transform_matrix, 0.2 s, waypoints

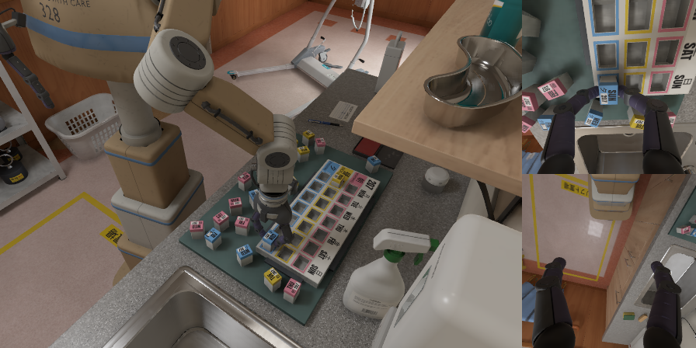R 284 -12 1274, 0 0 -100, 0 100 0, 126, tips 0 -74 146, 0 74 147. L 230 524 973, 0 0 -100, 25 97 -1, 21, tips 0 19 146, 0 -19 146. Base. Camera 671 660 1640, -67 -25 -70, -35 94 1
right matrix: -1.000 0.000 -0.002 0.284 0.000 1.000 -0.003 -0.012 0.002 -0.003 -1.000 1.274; gripper: 0.126; thumb: 0.000 -0.074 0.146; index: 0.000 0.074 0.147
left matrix: -0.967 0.255 -0.004 0.230 0.255 0.967 -0.005 0.524 0.003 -0.005 -1.000 0.973; gripper: 0.021; thumb: 0.000 0.019 0.146; index: 0.000 -0.019 0.146
base: 0.000 0.000 0.000

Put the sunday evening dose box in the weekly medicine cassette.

right matrix: -1.000 0.000 -0.001 0.284 0.000 1.000 -0.003 -0.012 0.001 -0.003 -1.000 1.274
left matrix: -0.967 0.254 -0.002 0.231 0.254 0.967 -0.003 0.524 0.001 -0.003 -1.000 0.963; gripper: 0.006; thumb: 0.000 0.010 0.143; index: 0.000 -0.007 0.142
